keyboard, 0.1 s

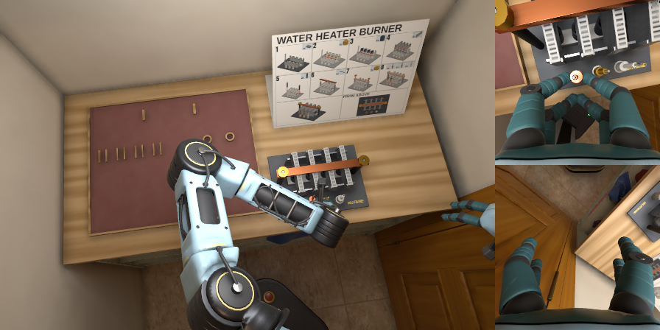R 515 836 110, 0 100 0, -74 0 67, 112, tips 19 -66 131, 19 66 131, -19 66 131, -19 -66 131. L 176 983 191, 3 93 37, 100 0 -6, 13, tips 19 13 130, 19 -16 131, -19 -6 130, -19 6 130. Base. Camera 1077, 0 95 30, 100 0 0

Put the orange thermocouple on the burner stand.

L> f5 i1 j1 x13
